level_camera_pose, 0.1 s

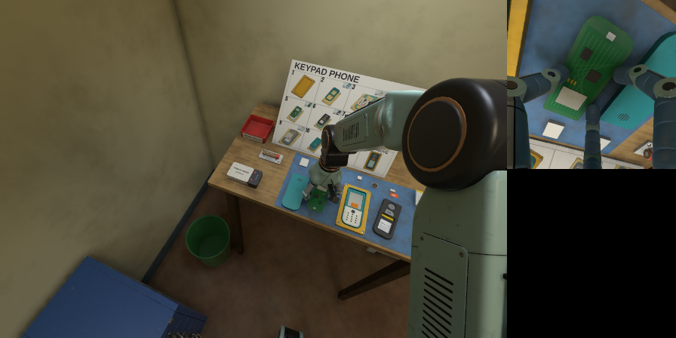R 208 672 387, 0 100 1, -90 0 44, 52, tips 0 -35 147, 29 18 146, -28 18 146. Base. Camera 693, 0 82 58, 100 0 0
R552668347500600501410500544052t500500500i500500500m500500500 B500500500

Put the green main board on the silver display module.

R553665346500600501410499544037t500504499i497496499m503496499
